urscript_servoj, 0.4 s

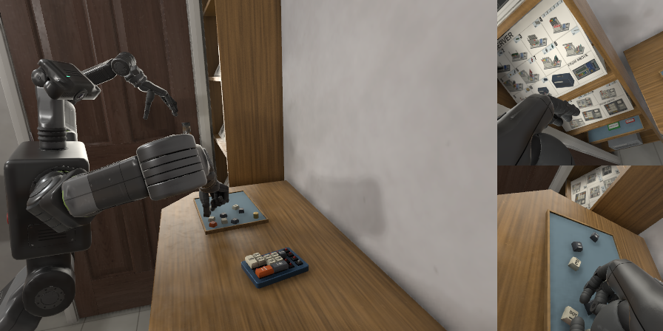R joints 132 52 -123 127 84 -40 29, 430 -125 31, 0 -1 -100, 67 74 -1, 9, tips 18 30 106, 18 64 108, 7 44 74, -10 40 66, -21 39 59. L joints 5 128 43 109 115 -77 42, 407 275 310, 0 0 -100, -100 0 0, 96, tips 15 12 123, 21 -106 124, 4 -106 125, -13 -107 122, -28 -104 102. Torso joints 190. Base. Camera 118 -959 451, 46 84 -29, 87 -49 -5
servoj([2.2965, 0.9148, -2.1536, 2.2144, 1.4734, -0.6993, 0.5106]) # right
rq_move(232) # right
set_thumb([0.018, 0.030, 0.106]) # right
set_index([0.018, 0.064, 0.108]) # right
set_middle([0.007, 0.044, 0.074]) # right
set_ring([-0.010, 0.040, 0.066]) # right
set_little([-0.021, 0.039, 0.059]) # right
servoj([0.0922, 2.2272, 0.7468, 1.9103, 2.0105, -1.3519, 0.7369]) # left
rq_move(0) # left
set_thumb([0.015, 0.012, 0.123]) # left
set_index([0.021, -0.106, 0.124]) # left
set_middle([0.004, -0.106, 0.125]) # left
set_ring([-0.013, -0.107, 0.122]) # left
set_little([-0.028, -0.104, 0.102]) # left
set_torso([0.190])
set_base([0.000, 0.000, 0.0000])

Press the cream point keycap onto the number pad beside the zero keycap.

servoj([2.2766, 0.9128, -2.1585, 2.2183, 1.4293, -0.6844, 0.5424]) # right
rq_move(231) # right
set_index([0.017, 0.064, 0.108]) # right
set_middle([0.006, 0.044, 0.074]) # right
set_ring([-0.010, 0.041, 0.065]) # right
set_little([-0.021, 0.040, 0.059]) # right
set_base([0.000, 0.000, 0.0002])
